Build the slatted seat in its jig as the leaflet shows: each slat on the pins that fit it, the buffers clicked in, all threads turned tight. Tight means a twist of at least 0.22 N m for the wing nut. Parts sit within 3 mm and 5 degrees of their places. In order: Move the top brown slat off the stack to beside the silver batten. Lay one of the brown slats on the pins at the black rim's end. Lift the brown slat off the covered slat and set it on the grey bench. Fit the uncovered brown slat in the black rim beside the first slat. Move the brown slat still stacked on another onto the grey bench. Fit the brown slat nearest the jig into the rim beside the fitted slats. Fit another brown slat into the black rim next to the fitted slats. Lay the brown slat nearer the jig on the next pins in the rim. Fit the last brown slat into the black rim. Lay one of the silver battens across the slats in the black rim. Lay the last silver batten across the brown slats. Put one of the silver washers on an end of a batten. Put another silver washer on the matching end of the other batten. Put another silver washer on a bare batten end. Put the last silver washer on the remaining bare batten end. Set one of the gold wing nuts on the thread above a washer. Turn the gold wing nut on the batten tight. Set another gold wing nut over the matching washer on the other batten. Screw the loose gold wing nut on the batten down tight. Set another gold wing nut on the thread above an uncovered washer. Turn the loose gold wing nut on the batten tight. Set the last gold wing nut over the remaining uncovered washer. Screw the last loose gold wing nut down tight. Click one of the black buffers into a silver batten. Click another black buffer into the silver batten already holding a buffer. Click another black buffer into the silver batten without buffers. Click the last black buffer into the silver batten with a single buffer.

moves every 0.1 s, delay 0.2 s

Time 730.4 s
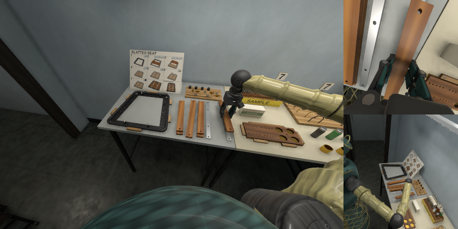C545 R583634386500600500600500491038e671575303 E482545

R499506500
R499514500
R499515500
R500512499
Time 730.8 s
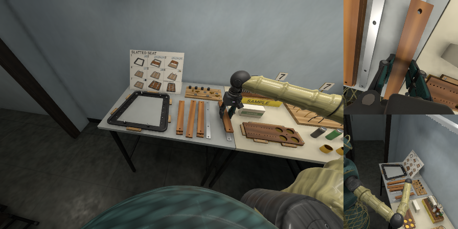C545 R583636386500600500600500491038e671575304 E482545

R500508499
R499504500
R499501500
hold
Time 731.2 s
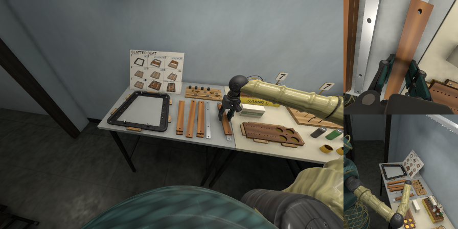C545 R583641386500600500600500491038e671576304 E482545

hold
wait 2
R499500500500499500510
R499499500500499500508
R500499500500500500500
